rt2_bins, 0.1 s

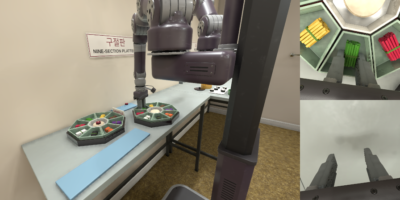R 302 -401 154, 0 -1 -100, -12 99 -1, 55. L 408 -40 28, 0 0 -100, -12 99 0, 25. Base. Camera -167 553 372, 61 -72 -33, -77 -63 -4

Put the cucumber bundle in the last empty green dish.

0 128 128 128 128 128 128 106 128 128 128 128 128 128 168 128 128 128
